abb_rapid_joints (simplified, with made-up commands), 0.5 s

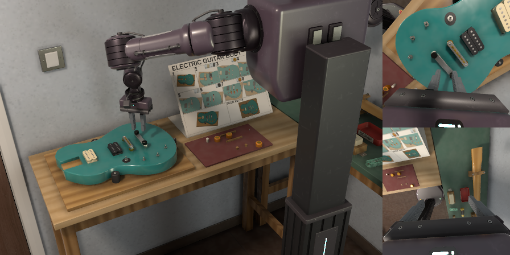R joints -12 120 15 124 -73 25 135, 378 -346 408, 0 0 -100, 0 -100 0, 110. L joints 68 55 -94 74 -65 -6 -111, 493 381 126, 0 0 -100, 63 78 0, 28. Torso joints 924. Base. Camera -990 733 1045, 80 -30 -52, -37 -93 -3
T_ROB_R: MoveAbsJ [-12.2,120.3,15.3,124.2,-73.1,24.7,135.3], v10, fine, tool0;
T_ROB_R: g_MoveTo 110.0;
T_ROB_L: MoveAbsJ [68.0,55.3,-94.4,74.0,-64.8,-5.7,-111.1], v10, fine, tool0;
T_ROB_L: g_MoveTo 28.0;
Set_torso [924.1];
Set_base [0.0,0.0,0.0];

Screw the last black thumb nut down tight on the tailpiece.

T_ROB_R: MoveAbsJ [-12.0,120.1,15.2,124.4,-73.3,24.6,135.3], v10, fine, tool0;
T_ROB_L: MoveAbsJ [63.0,48.9,-85.8,61.8,-67.0,-7.5,-71.3], v100, fine, tool0;
